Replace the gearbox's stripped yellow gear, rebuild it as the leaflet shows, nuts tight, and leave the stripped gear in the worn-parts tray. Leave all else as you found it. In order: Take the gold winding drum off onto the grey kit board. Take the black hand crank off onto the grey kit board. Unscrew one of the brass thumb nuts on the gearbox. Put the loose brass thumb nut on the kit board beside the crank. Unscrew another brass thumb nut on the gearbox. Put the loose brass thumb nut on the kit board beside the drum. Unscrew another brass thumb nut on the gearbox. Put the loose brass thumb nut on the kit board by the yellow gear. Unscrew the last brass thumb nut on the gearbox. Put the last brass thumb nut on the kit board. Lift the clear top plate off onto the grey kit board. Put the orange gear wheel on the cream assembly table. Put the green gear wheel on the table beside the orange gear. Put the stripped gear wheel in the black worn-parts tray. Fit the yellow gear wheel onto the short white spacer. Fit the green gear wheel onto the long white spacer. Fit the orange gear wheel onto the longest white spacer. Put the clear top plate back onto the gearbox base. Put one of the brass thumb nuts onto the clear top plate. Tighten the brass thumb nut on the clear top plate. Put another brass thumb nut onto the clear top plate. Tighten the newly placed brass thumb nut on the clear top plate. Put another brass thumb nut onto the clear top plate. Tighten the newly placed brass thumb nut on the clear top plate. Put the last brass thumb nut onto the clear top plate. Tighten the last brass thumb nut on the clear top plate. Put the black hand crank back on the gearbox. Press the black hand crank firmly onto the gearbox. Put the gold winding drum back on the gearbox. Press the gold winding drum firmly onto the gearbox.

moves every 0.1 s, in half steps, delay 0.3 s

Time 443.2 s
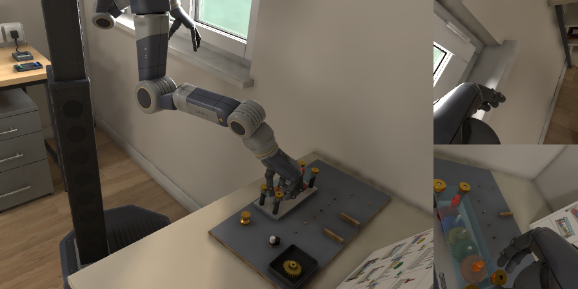C532 R553645430499600500600501510022t514527625i523565625m506564624r490541557l478540552e471603471 L474605599483598499402483493096t515512623i521394624m504394625r487393622l472396602e394588624

R496500501500494500500t501500500r499501504
Rr500500504l500500502
Rr500501503l500500502
Rr500500502
Rr500500502l500500502
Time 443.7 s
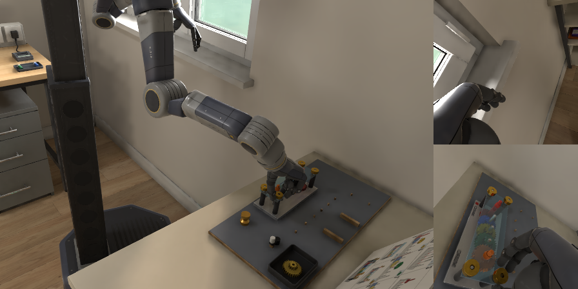C532 R553646430500600500586500550024t515527625i523566625m506566625r490541562l478539556e475600464 L474605599483598499402483493096t515512623i521394624m504394625r487393622l472396602e394588624

R498500501
hold
Rl501499501
hold
hold
Rt500502500i500498500m500498500
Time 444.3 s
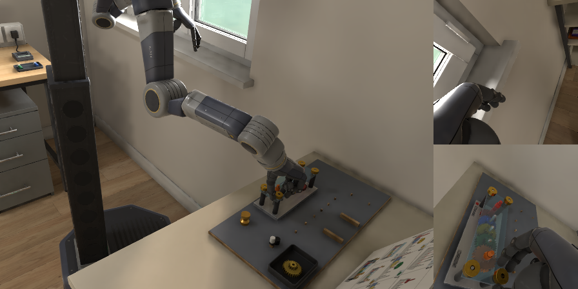C532 R553646431500600500587500550024t515527624i523566625m506566625r490540566l479539559e475600464 L474605599483598499402483493096t515512623i521394624m504394625r487393622l472396602e394588624

Rt501506499m500498499r500500499
R498498501500502500500t500504500i500498500m500497500r499500500
R498498501500510500500t500503499m500499499
R498496501500546500500t501508498i500497499m500497499r500500498l500501498
R498496501500586500500t501513496i500495498m500495498r500500497l501500497
R498494501500602500500t502513496l501501497
R501494504499600498500t503513497i499495499m500496499r500500497l501501497
R503494501497594499500t504512497r500500497
